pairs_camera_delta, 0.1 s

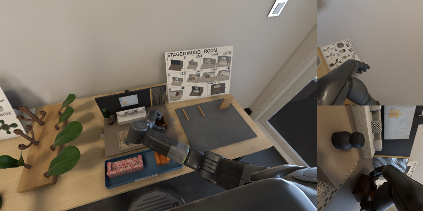R 12 92 745, 69 29 66, -27 -74 61, 53, tips 15 13 124, 24 81 125, 6 81 125, -10 43 56, -22 42 51. L -532 140 255, 35 -80 49, 94 29 -19, 96, tips 15 12 123, 21 -106 124, 4 -106 125, -13 -107 122, -28 -104 102. Base. Head -14 50. Camera 664, 0 -64 -77

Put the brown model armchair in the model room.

R: position x=+1 y=+0 z=+0 grip=+5 thumb thumb_x=+0 thumb_y=-3 thumb_z=+0 index index_x=+0 index_y=+3 index_z=+0 middle middle_x=+0 middle_y=+3 middle_z=+0 ring ring_x=+0 ring_y=+0 ring_z=+0 little little_x=+0 little_y=+0 little_z=+0 | L: position x=+0 y=+0 z=+0 | base forward=+0 left=+0 turn_left=+0.0
